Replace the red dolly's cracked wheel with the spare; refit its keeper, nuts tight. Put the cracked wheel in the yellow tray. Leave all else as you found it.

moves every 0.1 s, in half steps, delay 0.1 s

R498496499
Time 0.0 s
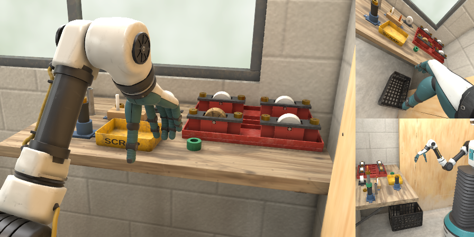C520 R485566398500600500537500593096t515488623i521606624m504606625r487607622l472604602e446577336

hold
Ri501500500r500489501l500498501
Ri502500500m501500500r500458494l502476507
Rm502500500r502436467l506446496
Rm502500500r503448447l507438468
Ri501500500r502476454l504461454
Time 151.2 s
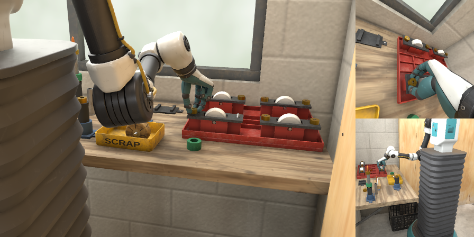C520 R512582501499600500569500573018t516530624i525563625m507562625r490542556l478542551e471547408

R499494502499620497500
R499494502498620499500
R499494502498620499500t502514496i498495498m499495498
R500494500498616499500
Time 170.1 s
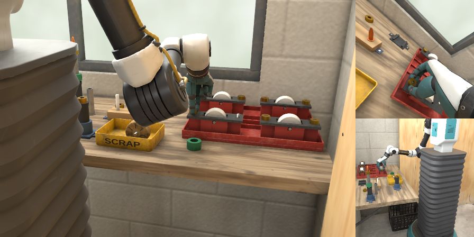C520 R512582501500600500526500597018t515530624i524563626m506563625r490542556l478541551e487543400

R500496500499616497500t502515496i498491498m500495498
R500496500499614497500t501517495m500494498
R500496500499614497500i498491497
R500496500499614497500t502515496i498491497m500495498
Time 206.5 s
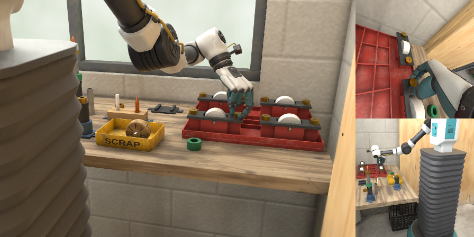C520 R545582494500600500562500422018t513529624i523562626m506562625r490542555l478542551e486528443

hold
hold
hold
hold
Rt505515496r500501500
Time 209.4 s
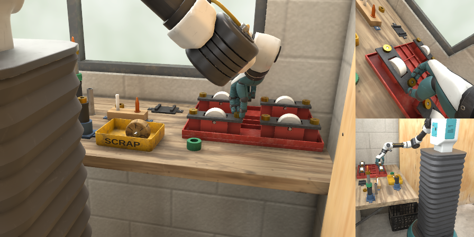C520 R546581493501600499475501597031t515523625i523570626m506570625r490540566l479539559e517522399

R497498501502412501500
R496498501502418501500
R494496500500434500500
R496496499500460500500
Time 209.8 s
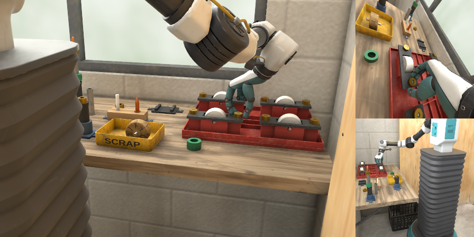C520 R546581494500600500432500574031t515523625i523570626m506570625r490540566l479539559e516519416

hold
hold
hold
hold
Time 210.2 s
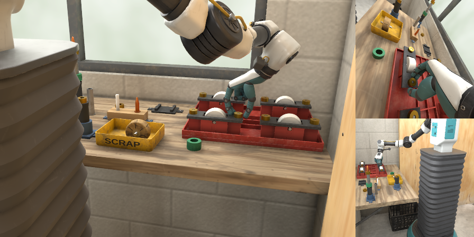C520 R546581494500600500420500561031t515523625i523570626m506570625r490540566l479539559e515517424

hold
R496496499
R494496498
hold
hold
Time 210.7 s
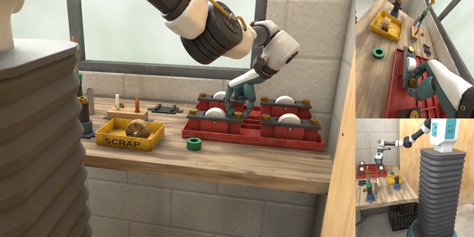C520 R546581494500600500421500561031t515523625i523570626m506570625r490540566l479539559e515517424

hold
Rt500506500i500495500m500495500
R498496499498502499500
Ri500494500m500495500
R496496499t500505500i500494500m500495500
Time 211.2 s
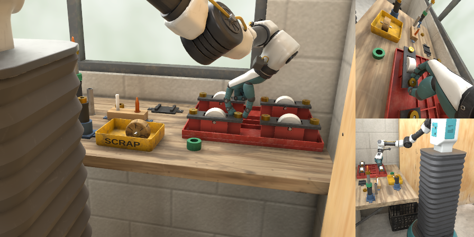C520 R545581494500600500421500561027t515526625i523568626m507568625r490540566l479539559e515517424

Rt500500499i500499500m500495500
R497496497500502500500m500497500
R499496497500508500500t501508498i499495499m500498499
R499496497500516500500t501514497i499492498m499496498r500500497l501500498
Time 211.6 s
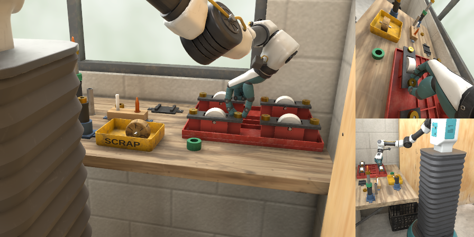C520 R545581494500600499421500562021t515527624i524565626m507563626r490540566l479539559e514517424

R499496497501532498500t501511498i499493498
R497496497501550498500t501511497m500495497r500500497l501500497
R497496497501570498500t502512497i499492498r500500497l501500497
R497498497500582500500t503513496i499491497m500495497
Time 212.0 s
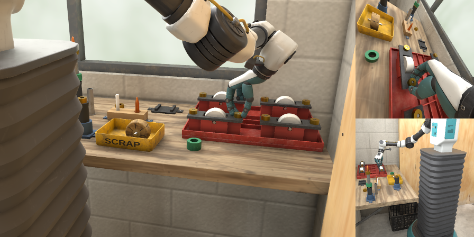C520 R546581494501600499435501576018t514530624i524564626m506563625r490540563l479539557e516519415

R496496499502586501500t503515496i498490497m500494498r500500497l500500498
R496496499502584501500t504516495m499493497r500500497l500500498
R496496499503584499500i498490497l500500498
R496496501501582498500r500501497l500501498
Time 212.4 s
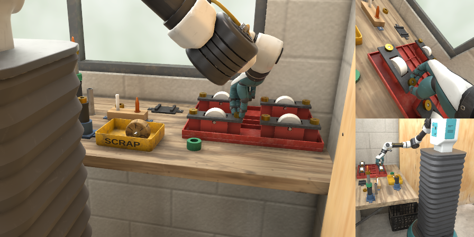C520 R546581493500600499484501599018t513531624i524564626m506563625r490540560l479539554e517522399

R497496501501582498500m500493498
R497496501501590498500
R497496501501600498500i498489497r500501499l500501499
R497498501501608498500
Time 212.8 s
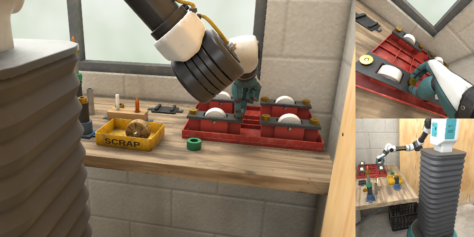C520 R545581493500600500539500592017t514531624i524564626m506562625r490541557l479540552e510529395

R499498502499610497500
R499498502498610499500t504517495r499501499l500501499
R499496504498610499500
R499496502498610499500
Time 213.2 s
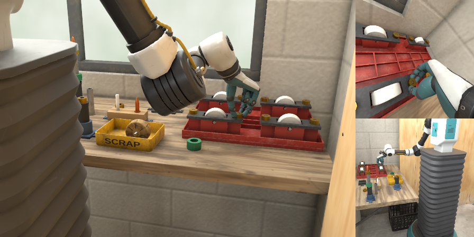C520 R545582493500600500590500544017t514530624i524563626m506561625r490542557l478541551e495539406

R499496502498608499500
R499496502498606499500
R499496502496602499500t505518495i498491497m500496498r500501500
R499496502496590499500
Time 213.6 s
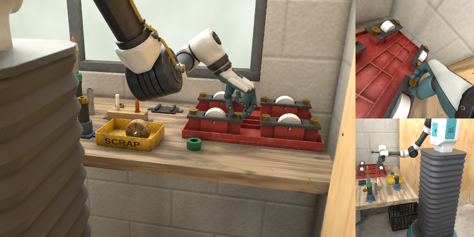C520 R545582493499600501597501474017t513529624i524562626m506561625r490542556l478542551e487537426

R499496502496578499500t508518495
R498496499498564499500
R497496497498552499500
R497494497498534499500t509518495i499494498m500492497
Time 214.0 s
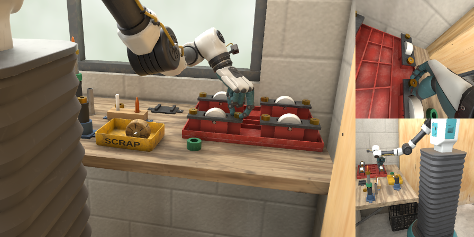C520 R546582494500600500570500429017t512529624i523561625m506563625r490543556l478542551e486528442

R497494497500518500500
hold
R497496497500502500500
hold
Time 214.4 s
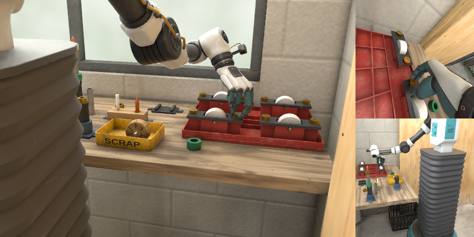C520 R546582494500600500558500419018t513529624i524561625m506563625r490543556l478542551e486524447

hold
Rt507513497i499495499m500494498
R497496497500500500500t502504499i500499499m500498499
R497494497t500499500i500501500m500501500
R499492497t500497500i500503500m500503500
